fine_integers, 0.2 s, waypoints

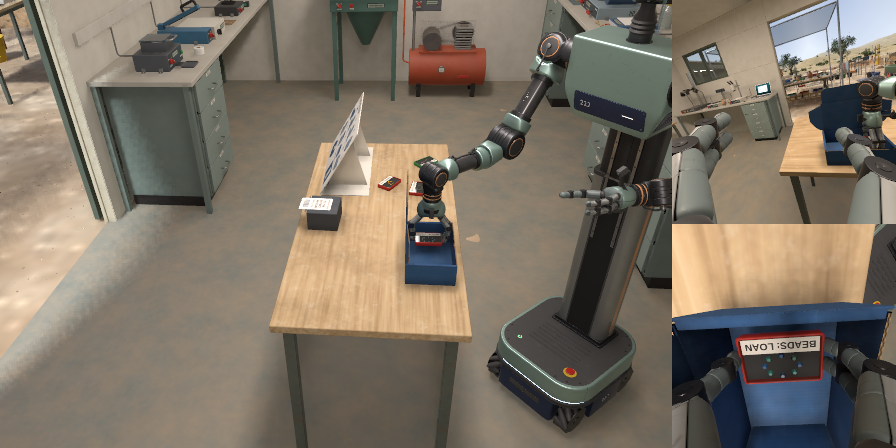R 557 -266 852, 0 0 -100, -75 67 0, 85, tips 0 -54 145, 12 48 147, -12 48 147. L 434 147 1145, 88 -47 0, -45 -85 -28, 115, tips 0 67 145, 12 -66 146, -12 -66 146. Base. Camera 1664 827 1955, -46 -69 -56, -82 58 -4
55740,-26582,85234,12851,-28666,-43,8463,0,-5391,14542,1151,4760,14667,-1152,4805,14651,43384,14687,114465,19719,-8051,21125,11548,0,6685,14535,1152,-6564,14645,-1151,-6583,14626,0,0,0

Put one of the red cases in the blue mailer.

55738,-26607,83633,12869,-28696,-10,6991,0,-3790,14524,1151,3383,14641,-1151,3547,14638,43390,14685,114462,19718,-8051,21122,11622,0,6758,14523,1152,-6513,14675,-1151,-6574,14600,10,11,2
